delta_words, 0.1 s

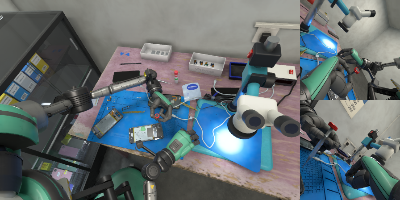R 61 646 215, 49 79 37, 56 -61 56, 0, tips 14 39 124, 21 49 125, 4 50 125, -12 51 122, -28 53 109. L -59 600 263, -36 14 -92, -93 -3 36, 0, tips 17 -37 105, 19 -54 108, 6 -46 62, -10 -43 56, -22 -42 51. Camera 694, -13 84 52, 99 15 0

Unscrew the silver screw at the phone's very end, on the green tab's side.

R right 0 open 1t501503499i500501500m500500500r500500500l500501500 L down 3 cw 5 open 1t502484491i503515490m500500500r500500500l500500500
